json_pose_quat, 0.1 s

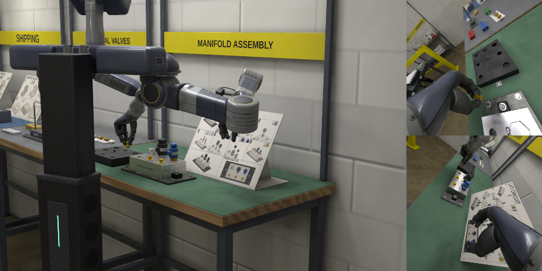R 374 -314 199, -1 0 -100, 59 81 0, 43, tips 15 18 124, 24 75 125, 6 76 125, -10 40 66, -22 39 59. L 475 189 118, 0 0 -100, -16 -99 0, 5, tips 15 -35 124, 24 -55 125, 6 -55 126, -10 -40 59, -21 -40 54. Base. Camera -1443 -1138 571, 88 45 -18, 45 -89 0
{"right": {"position": [0.374, -0.314, 0.199], "rotation": [0.003, -0.312, -0.950, 0.001], "gripper": 0.043, "thumb": [0.015, 0.018, 0.124], "index": [0.024, 0.075, 0.125], "middle": [0.006, 0.076, 0.125], "ring": [-0.010, 0.040, 0.066], "little": [-0.022, 0.039, 0.059]}, "left": {"position": [0.475, 0.189, 0.118], "rotation": [0.001, -0.997, 0.079, -0.001], "gripper": 0.005, "thumb": [0.015, -0.035, 0.124], "index": [0.024, -0.055, 0.125], "middle": [0.006, -0.055, 0.126], "ring": [-0.010, -0.040, 0.059], "little": [-0.021, -0.040, 0.054]}, "base": [0.000, 0.000, 0.000]}

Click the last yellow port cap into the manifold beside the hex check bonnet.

{"right": {"position": [0.374, -0.315, 0.199], "gripper": 0.042, "little": [-0.021, 0.039, 0.058]}, "left": {"position": [0.457, 0.136, 0.114], "rotation": [0.002, -0.985, 0.174, -0.001], "gripper": 0.000, "thumb": [0.016, -0.046, 0.121], "index": [0.023, -0.050, 0.124], "middle": [0.006, -0.049, 0.123], "ring": [-0.010, -0.041, 0.056], "little": [-0.021, -0.040, 0.052]}}
